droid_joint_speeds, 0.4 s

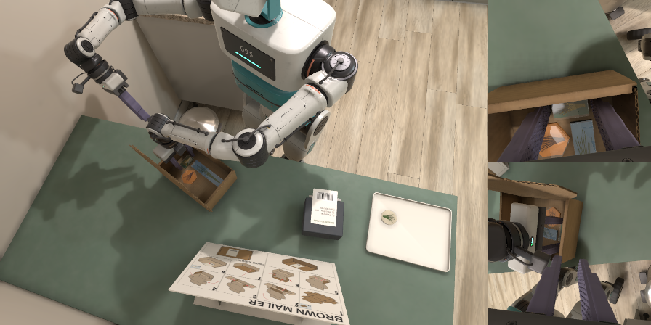R joints 83 59 -67 97 113 -89 38, 458 -210 202, -3 50 -86, 5 -86 -50, 24. L joints 85 -5 -97 68 88 -82 -13, 459 -83 16, 0 0 -100, -100 -6 0, 57. Torso joints 384. Base. Camera 566 469 1023, -22 -34 -91, -67 74 -11

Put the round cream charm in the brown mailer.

[0.00, 0.00, 0.00, 0.00, 0.00, 0.00, 0.00, 0.81, 0.03, 0.01, 0.03, 0.02, 0.02, -0.03, 0.01, 0.54, 0.000, 0.000, 0.000, 0.000]
